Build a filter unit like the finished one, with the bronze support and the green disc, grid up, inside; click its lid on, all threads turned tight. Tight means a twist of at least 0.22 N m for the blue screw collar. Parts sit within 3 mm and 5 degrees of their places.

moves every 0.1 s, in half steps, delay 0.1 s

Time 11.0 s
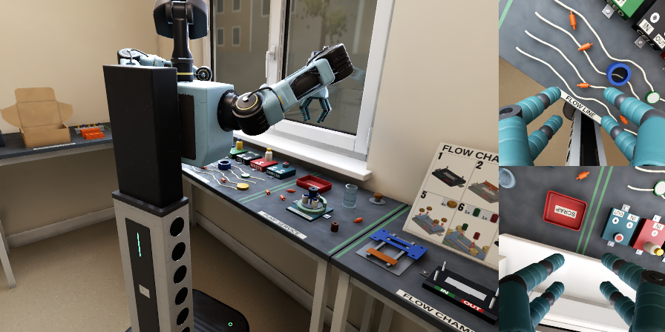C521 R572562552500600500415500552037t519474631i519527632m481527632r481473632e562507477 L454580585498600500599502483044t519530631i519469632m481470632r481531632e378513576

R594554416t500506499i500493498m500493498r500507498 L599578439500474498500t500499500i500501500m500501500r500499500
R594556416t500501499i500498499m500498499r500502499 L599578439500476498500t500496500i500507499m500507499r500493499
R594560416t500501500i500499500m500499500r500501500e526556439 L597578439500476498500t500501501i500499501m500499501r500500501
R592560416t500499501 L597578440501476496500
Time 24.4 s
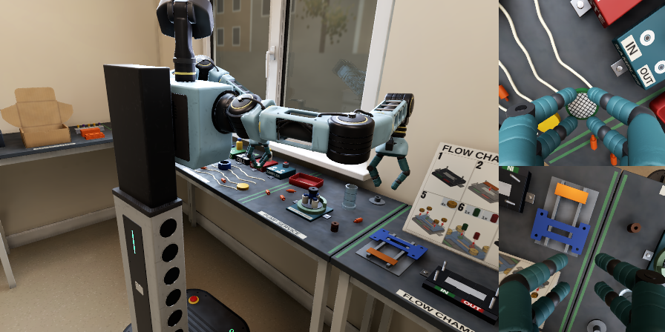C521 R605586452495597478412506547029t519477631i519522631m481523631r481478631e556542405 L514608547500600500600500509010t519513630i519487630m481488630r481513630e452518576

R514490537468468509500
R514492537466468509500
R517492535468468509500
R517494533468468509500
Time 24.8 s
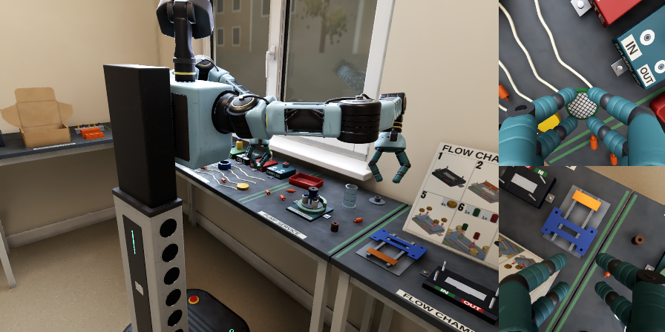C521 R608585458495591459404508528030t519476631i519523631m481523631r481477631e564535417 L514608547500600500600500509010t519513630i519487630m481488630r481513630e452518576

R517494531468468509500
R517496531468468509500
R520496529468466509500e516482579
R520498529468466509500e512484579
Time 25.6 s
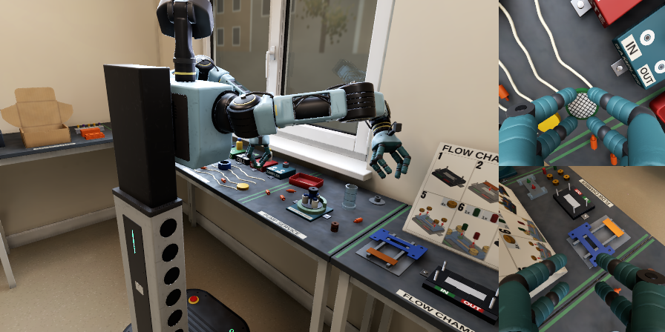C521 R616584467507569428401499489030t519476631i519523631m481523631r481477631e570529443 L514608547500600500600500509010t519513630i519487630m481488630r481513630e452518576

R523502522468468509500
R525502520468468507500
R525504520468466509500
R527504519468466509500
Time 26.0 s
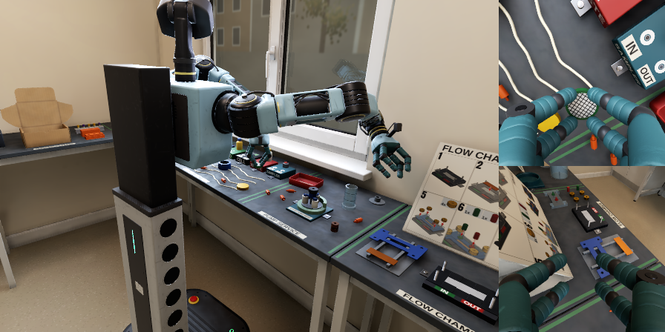C521 R621584471518555418405489472030t519476631i519523631m481523631r481477631e570530453 L514608547500600500600500509010t519513630i519487630m481488630r481513630e452518576

R527506519466466509500
R528506517468468509500
R528506515468468509500
R530506513468468509500
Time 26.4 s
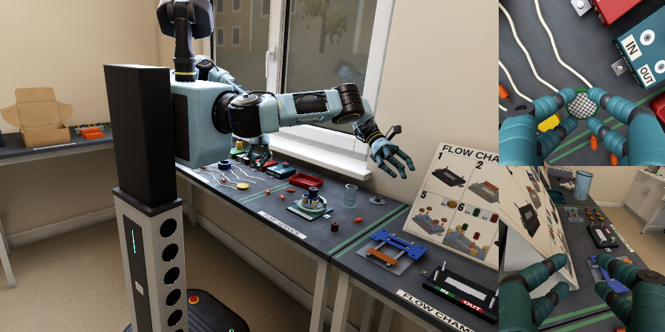C521 R627585474531540414412477458030t519476631i519523631m481523631r481477631e569533462 L514608547500600500600500509010t519513630i519487630m481488630r481513630e452518576

R531508511468466509500
R533508511468466509500e497528520
R531510511468466509500e500534512
R533512509468466509500e501536504
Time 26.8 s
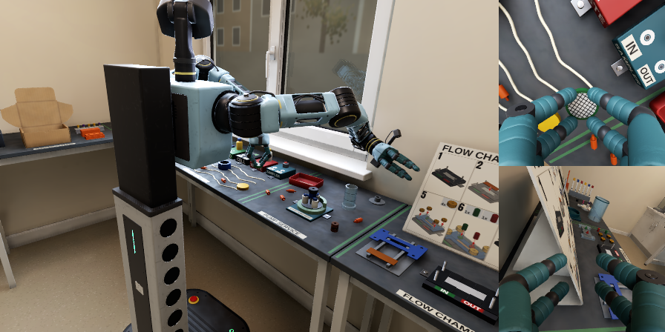C521 R633586476545526415423463448030t519476631i519523631m481523631r481477631e568536466 L514608547500600500600500509010t519513630i519487630m481488630r481513630e452518576

R531512507468468509500e499530504
R522506503477478506500e497524504
R510502502
hold
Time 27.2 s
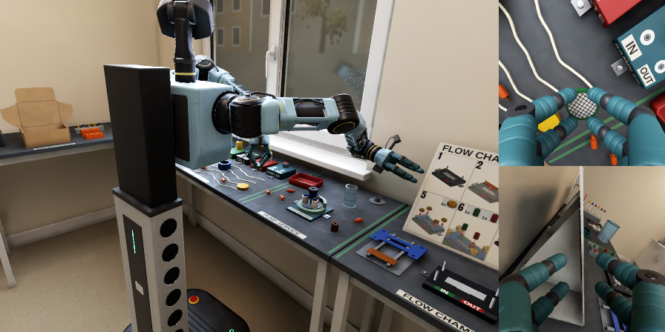C521 R638588477557515420434450443030t519476631i519523631m481523631r481477631e568541467 L514608547500600500600500509010t519513630i519487630m481488630r481513630e452518576

hold
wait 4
R496496497
hold
hold
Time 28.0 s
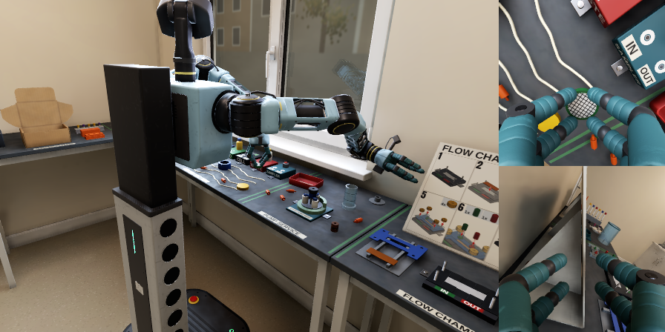C521 R639588477558515420435450443030t519476631i519523631m481523631r481477631e568541466 L514608547500600500600500509010t519513630i519487630m481488630r481513630e452518576

hold
R506500485t500501500i500499500r500501500
R517502472t500505499i500492498m500493498r500508498
R527506456t500505500i500495500m500496500r500505500e504512474
R535508447t500505500i500495500m500496500r500505500e505518468
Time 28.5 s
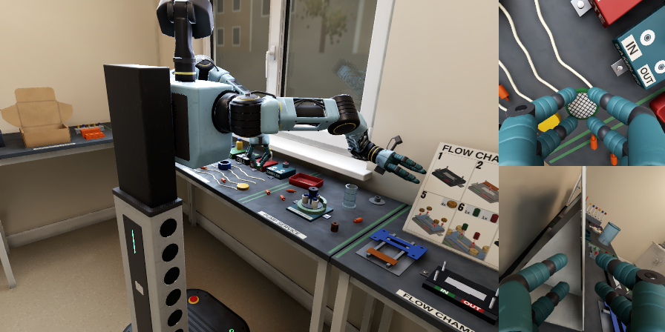C521 R640588475558515420435450443027t519478631i519522631m481522631r481478631e569541465 L514608547500600500600500509010t519513630i519487630m481488630r481513630e452518576

R538508439t500504501m500497501
R538508439t500503499i500495499m500495499r500505499
R533506448t500510496i500485494m500485494r500515494
R525504459t500503499i500497499m500497499r500503499
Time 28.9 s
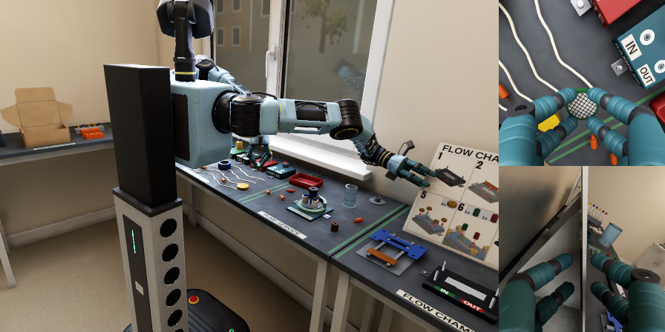C521 R647590466558515420435449443017t519483631i519516631m481517631r481484631e570544460 L514608547500600500600500509010t519513630i519487630m481488630r481513630e452518576

R517500472t500506498i500492497m500492497r500508497
R509500483t500497502i500502502m500503502r500497502
R504500490t500496502i500505503m500505503r500494503
R499498496t500496502i500507503r500493503
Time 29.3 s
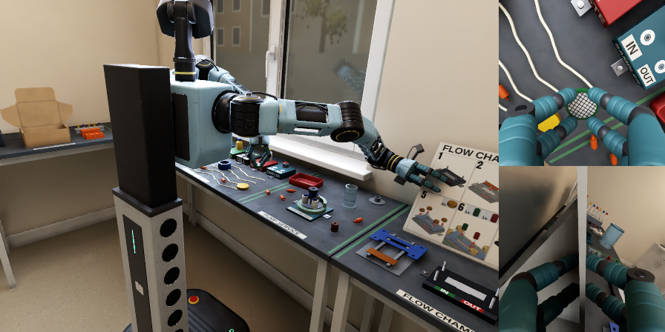C521 R651591460558515420435450443003t519489629i519509628m481509628r481491628e570545458 L514608547500600500600500509010t519513630i519487630m481488630r481513630e452518576

hold
Rt500504501i500496501m500497501r500503501
Rt500505500i500495500
Rt500505500i500494500m500495500r500505500
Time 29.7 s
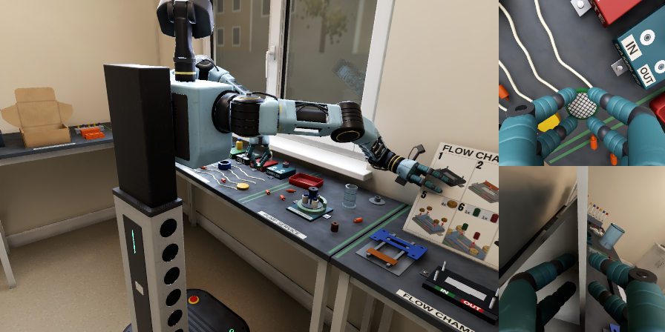C521 R651591460558515420435449443012t519486631i519514631m481514631r481486631e570545458 L514608547500600500600500509010t519513630i519487630m481488630r481513630e452518576

Rt500506500i500494500m500494500r500506500
Rt500505500i500494500m500494500r500506500
Rt500505500i500497500m500495500r500505500
Rt500505497i500491496m500493496r500507496
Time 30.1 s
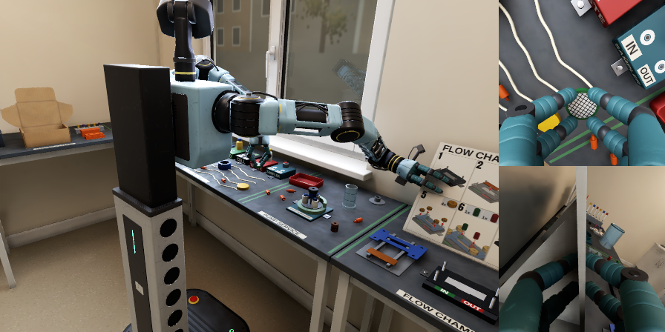C521 R651591460558515420435450443000t519492632i519508632m481509632r481492632e570545458 L514608547500600500600500509010t519513630i519487630m481488630r481513630e452518576

Rt500513492i500479487m500480488r500519488
Rt500520487i500468478m500470479r500530479
Rt500522487i500468477m500469478r500531478
Rm500470479r500530479
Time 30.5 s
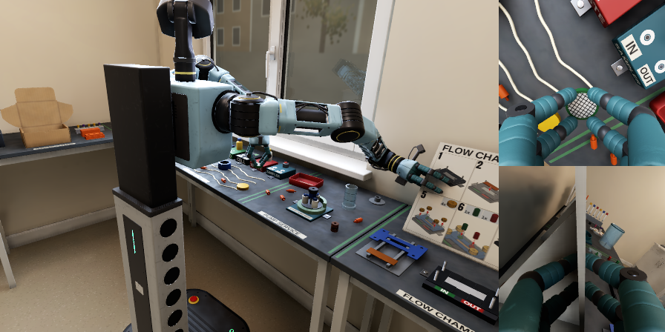C521 R651591460558515420435450443000t519494630i519506631m481506630r481494630e570545458 L514608547500600500600500509010t519513630i519487630m481488630r481513630e452518576

Rt500521488
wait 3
R494496497
R493494495
R491492494
R491492494
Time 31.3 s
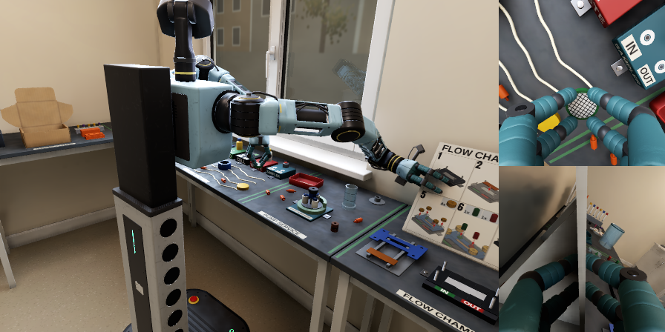C521 R650591459558515420435449443000t519494630i519506631m481506630r481494630e570544457 L514608547500600500600500509010t519513630i519487630m481488630r481513630e452518576

R491490494
R491492494
R491492494
R491492494
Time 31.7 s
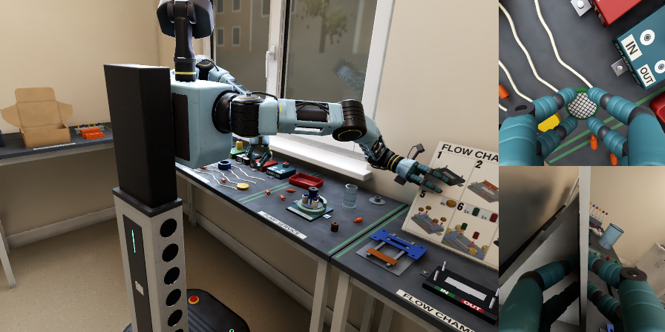C521 R650590459558515420435449443000t519494630i519506631m481506630r481494630e571543455 L514608547500600500600500509010t519513630i519487630m481488630r481513630e452518576

hold
R494494497500500498500
hold
hold
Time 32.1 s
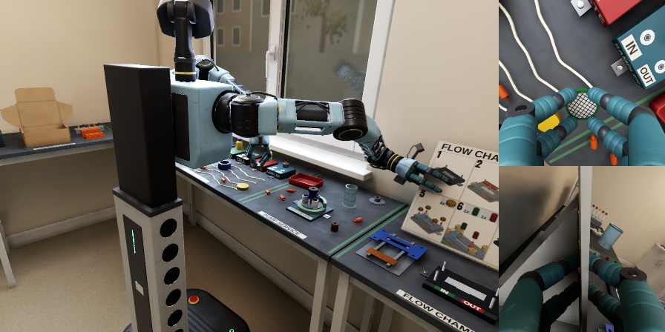C521 R649590458558515420435450443000t519494630i519506631m481506630r481494630e571542454 L514608547500600500600500509010t519513630i519487630m481488630r481513630e452518576

hold
R494498497498506498500
R491500494494510497500
R489502492492514497500
R487502492492514497500
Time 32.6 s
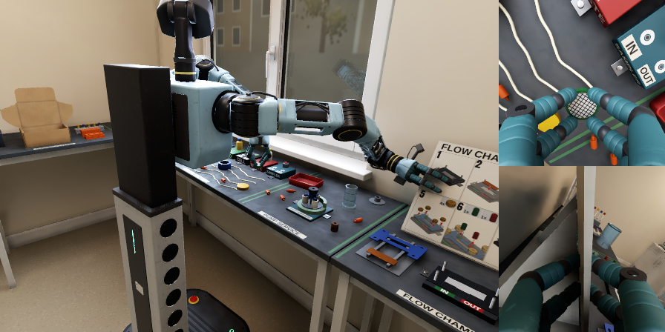C521 R649590458557514419433450445000t519494630i519506631m481506630r481494630e571543455 L514608547500600500600500509010t519513630i519487630m481488630r481513630e452518576

R485500492493514495500
R485498494493514495500
R485498494492516497500
R483498493492516497500
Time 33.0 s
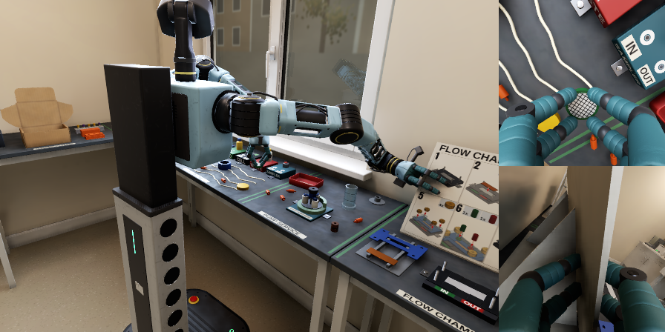C521 R647591456550508414428449453000t519494630i519506631m481507631r481494630e570546459 L514608547500600500600500509010t519513630i519487630m481488630r481513630e452518576

R483498495492516497500
R481498495492516497500
R483496495492516497500
R481496495492514497500t500520489i500468477m500469478r500529481
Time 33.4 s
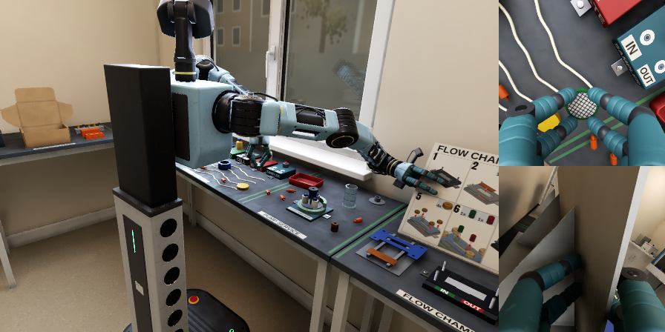C521 R645591456543504410424448462000t519494630i519507631m481507631r481494630e568551464 L514608547500600500600500509010t519513630i519487630m481488630r481513630e452518576

R485496495494510497500
R488496496496506497500
hold
hold
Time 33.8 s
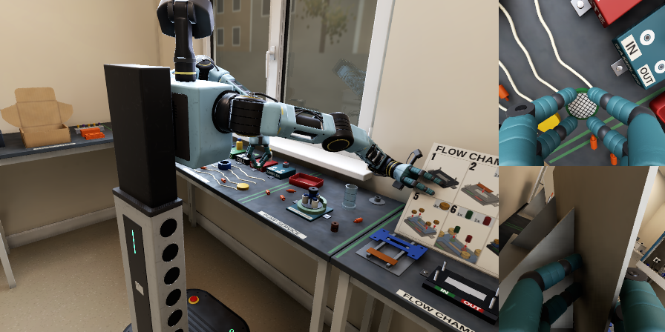C521 R643591455537500407421448469000t519494630i519507631m481507631r481494630e567554467 L514608547500600500600500509010t519513630i519487630m481488630r481513630e452518576

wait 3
Rt500519489i500467476m500468477r500528481
R492494497
hold
hold
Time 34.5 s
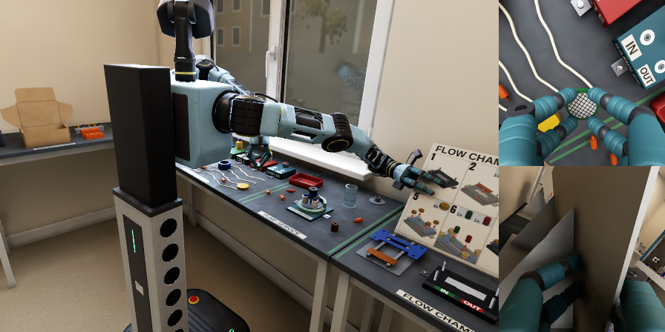C521 R643591455537500407421448469000t519494630i519507631m481507631r481494630e567555467 L514608547500600500600500509010t519513630i519487630m481488630r481513630e452518576

R494494499
R494494499
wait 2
B500501500
B500503500
B501505500
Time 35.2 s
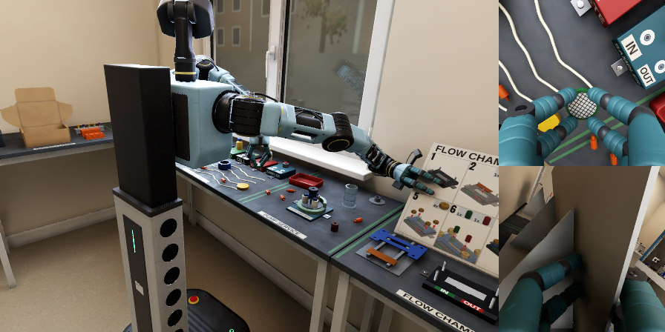C521 R643591455537500407421448469000t519494630i519507631m481507631r481494630e567554467 L514608547500600500600500509010t519513630i519487630m481488630r481513630e452518576

Rm500468476r500527482 B501507500
B501509500
B502511500
B502512500
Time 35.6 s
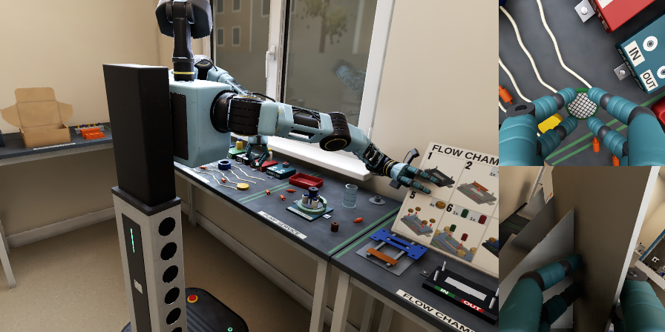C521 R641591457537500407421448469000t519494630i519507631m481507631r481494630e565554469 L512608549500600500600500509010t519513630i519487630m481488630r481513630e450518578

B502513500
B502514500
B502515500
B502516500
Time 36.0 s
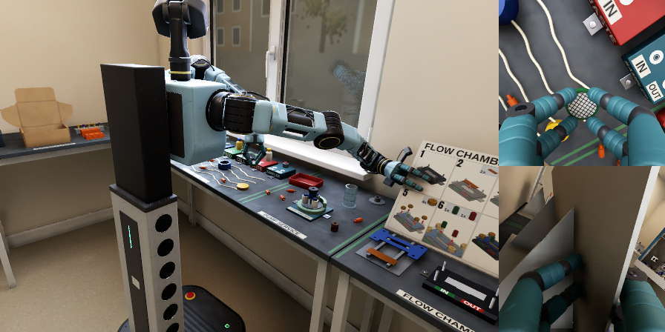C521 R637591461537500407421448469000t519494630i519507631m481507631r481494630e561554473 L508608553500600500600500509010t519513630i519487630m481488630r481513630e446518583

B503516500
B503516500
Rt500518490i500466475r500527483 B502516500
B502515500
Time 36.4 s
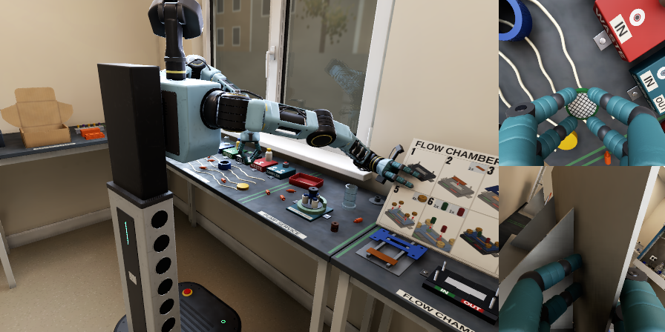C521 R632591467537500407421448469000t519494630i519507631m481507631r481494630e557554479 L504608559500600500600500509010t519513630i519487630m481488630r481513630e442518588

B502514500
B502513500
B502511500
B502510500
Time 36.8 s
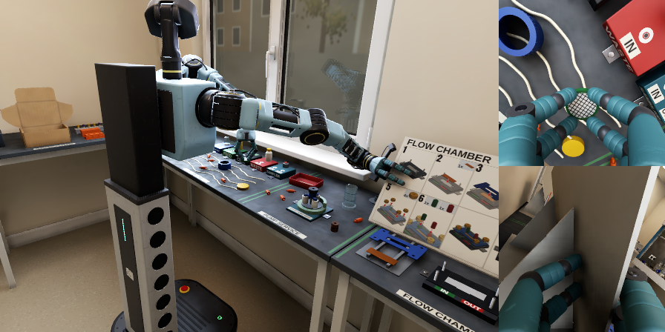C521 R628591471537500407421448469000t518494630i519507631m481507631r481494630e552554483 L500608563500600500600500509010t519513630i519487630m481488630r481513630e437518593

B501508500
B501506500
B500504500
hold
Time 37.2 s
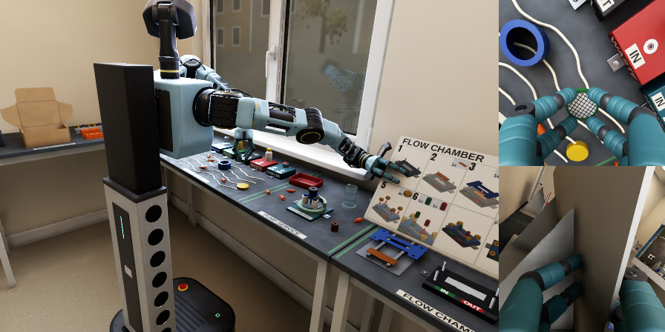C521 R626591474536500407421448469000t518494630i519507631m481507631r481494630e550554486 L497608566500600500600500509010t519513630i519487630m481488630r481513630e435518595

hold
Ri500466474m500467475
hold
hold
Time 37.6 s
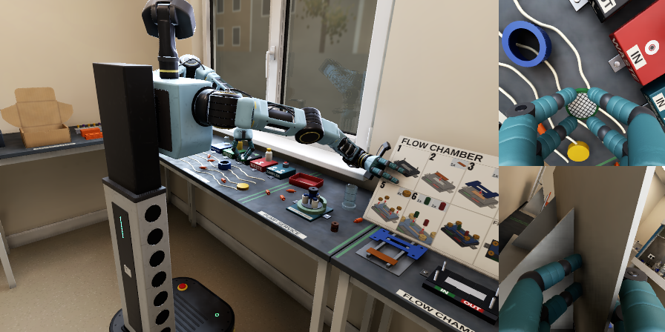C521 R625591474536500407421448469000t518494630i519507631m481507631r481494630e550554486 L497608566500600500600500509010t519513630i519487630m481488630r481513630e435518596

R499490504493500503500
R505486507489500508500
R505482509486500512500
R499482506486498514500
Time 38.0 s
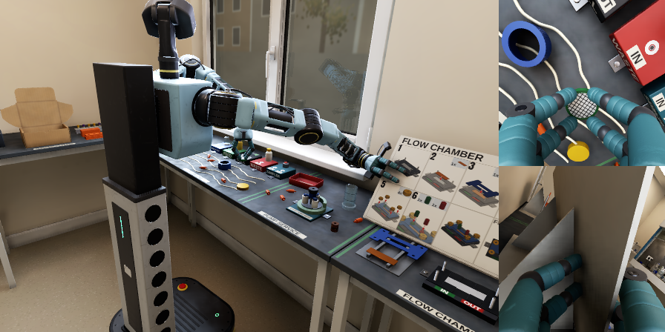C521 R626590475536498407422445471000t518494630i519507631m481507631r481494630e549556488 L497608566500600500600500509010t519513630i519487630m481488630r481513630e435518596

R490480500486498514500
R481482491486500512500
R474484486488500510500
R468488483491500509500
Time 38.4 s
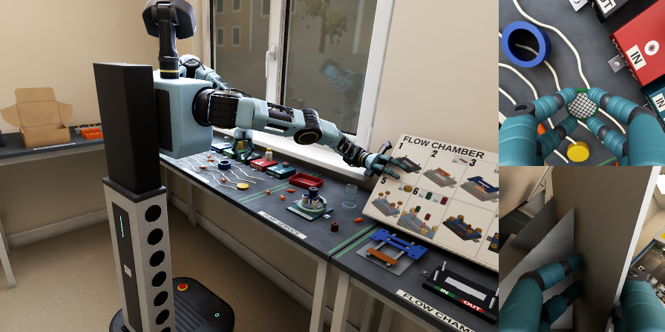C521 R626588476537494407427437474000t518494630i519507631m481507631r481494630e549555488 L497608566500600500600500509010t519513630i519487630m481488630r481513630e435518596

R468490487
R471492491
R473494494498502502500t500518491r500526484
R474494498
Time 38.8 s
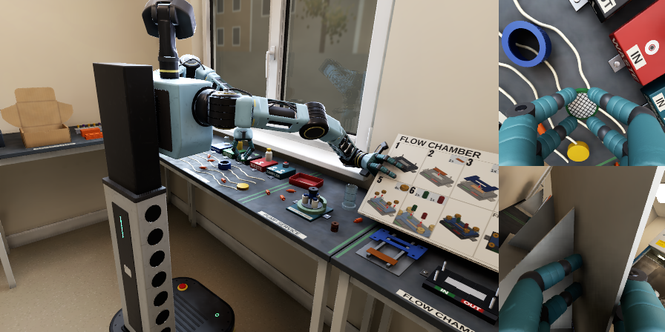C521 R622586474538493408430433476000t518494630i519507631m481507631r481494630e552549482 L497608566500600500600500509010t519513630i519487630m481488630r481513630e435518596

R475494502496502501500
R478494509
R478494513496502501500e497494520
R479496515e494488525
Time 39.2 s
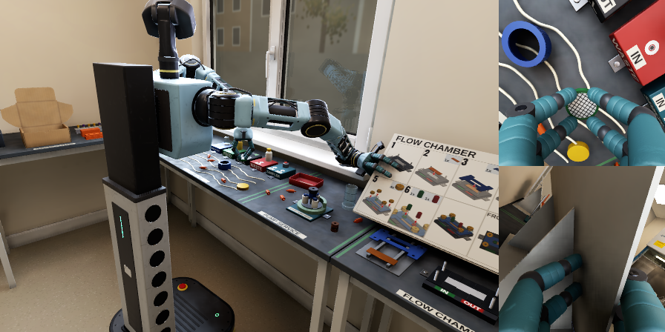C521 R618586474538492408430432477000t518494630i519507631m481507631r481494630e553547480 L497608566500600500600500509010t519513630i519487630m481488630r481513630e435518596

R481494517495502503500e496486528
R483492518495502503500e494490525 Le500502500
R485492518495502505500e492496523
R487492516495500505500e493496521
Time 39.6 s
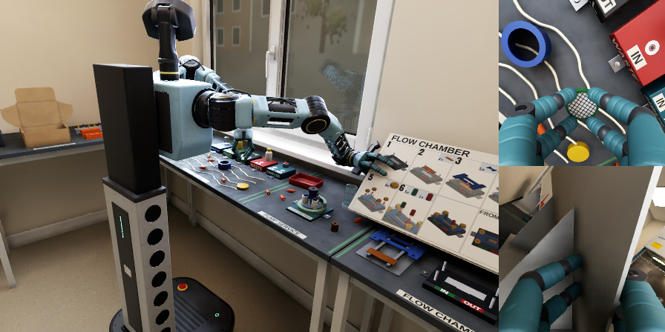C521 R616586477538491408431430479000t518494630i519507631m481507631r481494630e552545483 L497608566500600500600500509010t519513630i519487630m481488630r481513630e434519596

R490496511
hold
hold
hold
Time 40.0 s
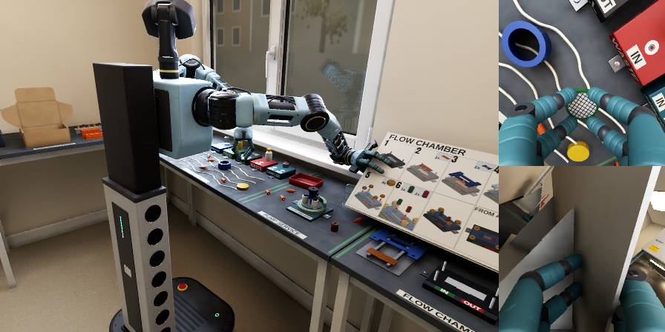C521 R615585479538490408433428480000t518494630i519507631m481507631r481494630e551544485 L497608566500600500600500509010t519513630i519487630m481488630r481513630e435518596

hold
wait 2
Rt500518491i500465473m500467474r500526485
B500498500
B499497500
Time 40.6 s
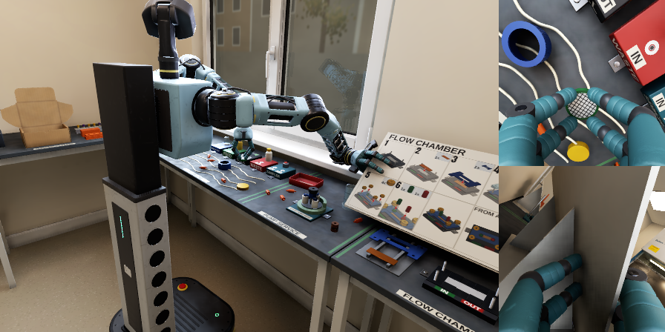C521 R615585479538490408433428480000t518494630i519507631m481507631r481494630e551544485 L497608566500600500600500509010t519513630i519487630m481488630r481513630e435518596

B499495500
B499494500
B499493500
B499493500
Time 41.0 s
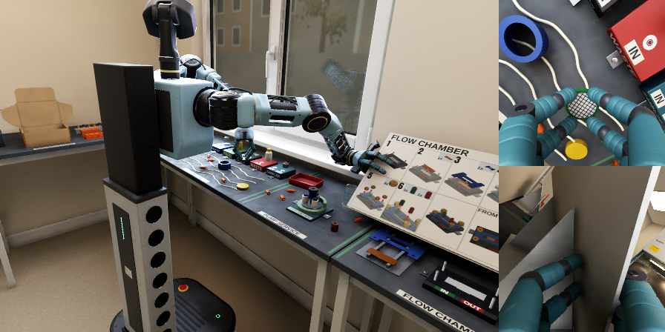C521 R616585477538490408433428480000t518494630i519507631m481507631r481494630e553544484 L498608564500600500600500509010t519513630i519487630m481488630r481513630e436518594

B499492500
B499490500
B499489500
B499488500
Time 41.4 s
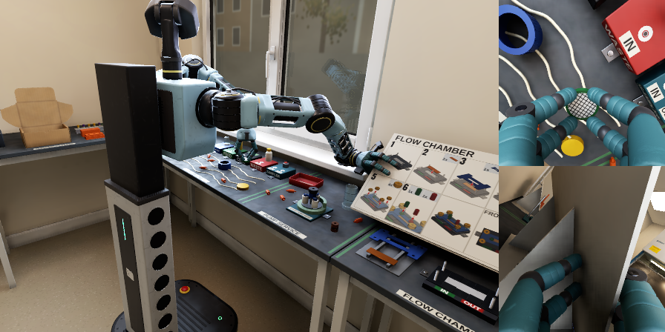C521 R619585475538490408433428480000t518494630i519507631m481507631r481494630e555544481 L501608562500600500600500509010t519513630i519487630m481488630r481513630e438518591

B498487500
B498487501
B498486501
B498485500
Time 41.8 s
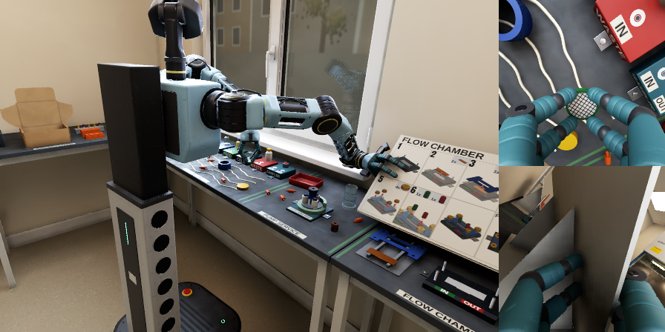C521 R623585471538490408433428480000t518494630i519507631m481507631r481494630e559544477 L505608558500600500600500509010t519513630i519487630m481488630r481513630e442518587

B498485500
B498485500
B498484500
B498483500
